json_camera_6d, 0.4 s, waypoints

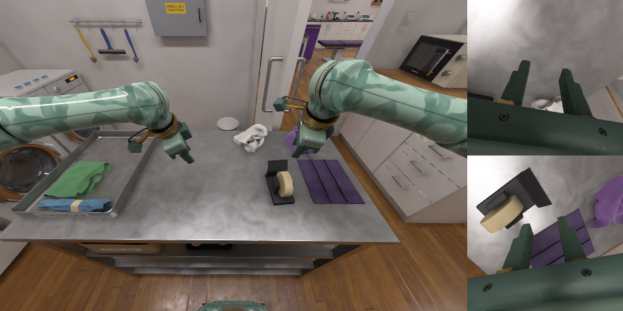R 182 -21 453, 1 47 88, 24 -86 46, 32. L -145 -5 495, 17 49 85, -39 -76 52, 39. Base. Head 0 45. Camera 477, 0 -71 -71
{"right": {"position": [0.182, -0.021, 0.453], "rotation": [-0.970, -0.210, 0.119, 0.242, -0.856, 0.458], "gripper": 0.032}, "left": {"position": [-0.145, -0.005, 0.495], "rotation": [-0.906, 0.418, -0.061, -0.387, -0.763, 0.517], "gripper": 0.039}, "base": [0.000, 0.000, 0.000], "head": [0.000, 0.786]}

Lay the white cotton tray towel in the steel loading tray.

{"right": {"position": [0.173, -0.039, 0.476], "rotation": [-0.981, 0.169, -0.094, -0.193, -0.875, 0.443], "gripper": 0.029}, "left": {"position": [-0.121, -0.018, 0.524], "rotation": [-0.824, 0.562, -0.072, -0.521, -0.702, 0.486], "gripper": 0.036}, "base": [0.000, 0.000, 0.000], "head": [-0.001, 0.786]}
